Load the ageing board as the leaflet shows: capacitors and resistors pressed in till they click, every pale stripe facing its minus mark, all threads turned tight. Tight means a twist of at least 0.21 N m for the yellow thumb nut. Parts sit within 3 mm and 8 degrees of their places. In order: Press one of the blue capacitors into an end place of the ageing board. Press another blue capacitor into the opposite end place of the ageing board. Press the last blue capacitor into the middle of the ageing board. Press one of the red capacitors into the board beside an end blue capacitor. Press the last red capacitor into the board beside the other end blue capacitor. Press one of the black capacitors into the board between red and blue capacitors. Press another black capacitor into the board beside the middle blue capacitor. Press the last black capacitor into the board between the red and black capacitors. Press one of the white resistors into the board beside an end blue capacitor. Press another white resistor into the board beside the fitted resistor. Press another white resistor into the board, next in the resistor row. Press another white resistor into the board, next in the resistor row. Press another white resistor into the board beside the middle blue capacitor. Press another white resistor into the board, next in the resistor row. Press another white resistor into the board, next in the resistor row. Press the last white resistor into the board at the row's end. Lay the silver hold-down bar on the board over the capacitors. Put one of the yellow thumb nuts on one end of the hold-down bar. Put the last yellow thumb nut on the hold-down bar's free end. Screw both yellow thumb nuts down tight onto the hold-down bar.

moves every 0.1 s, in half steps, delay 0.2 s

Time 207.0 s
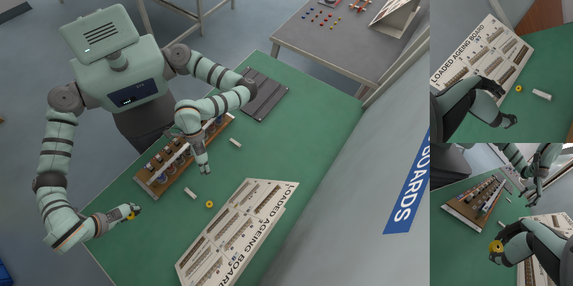C564 R423680272500600500579500561020t512522605i520555605m505555605e355666296 L484672315491600498450498586043t513488605i520432606m505431605e525654387

L633484514491480535500t500497500
L632490512488476543500t500496499i500504499m500504499
L631494509488472550500t500499500i500501500m500500499
L626500505486468556500t500499500m500499500
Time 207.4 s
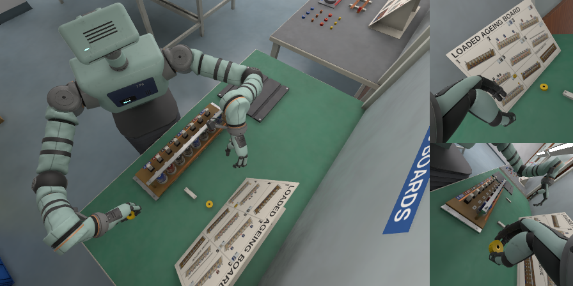C564 R423679273500600500580500561020t512522605i520555605m505555605e355666297 L513669318469594490441489580034t513485605i520438606m505438605e532659405

L618508497486466560500e495530497
L602520484485464562500
L581532473486466560500
L545536465490476544500
